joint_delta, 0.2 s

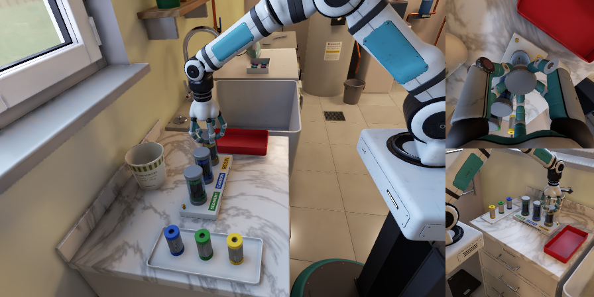R joints 18 38 85 0 57 -168, 642 -194 153, 0 -1 -100, -86 51 0, 50, tips 0 -33 146, 33 -10 146, 21 27 146, -17 27 146, -30 -10 146. Torso joints 846. Base. Camera 479 556 650, 12 -80 -59, -99 -9 -8

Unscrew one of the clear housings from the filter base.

R503499500506505475485t501532481i455508470m474462469r525467473l537517473 B500500500
